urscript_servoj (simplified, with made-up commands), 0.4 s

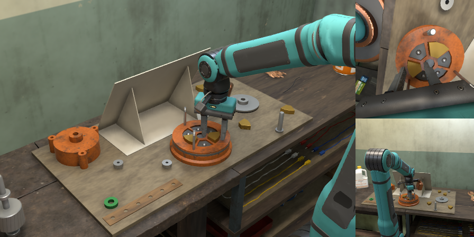R joints 2 -14 133 0 61 58, 465 -17 72, 0 -1 -100, 87 50 0, 46. Camera -311 791 841, 64 -55 -54, -65 -76 0
servoj([0.0388, -0.2439, 2.3200, -0.0056, 1.0606, 1.0114])
rq_move(148)

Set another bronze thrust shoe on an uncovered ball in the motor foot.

servoj([0.0926, -0.2876, 2.2235, -0.0058, 1.2020, 1.1778])
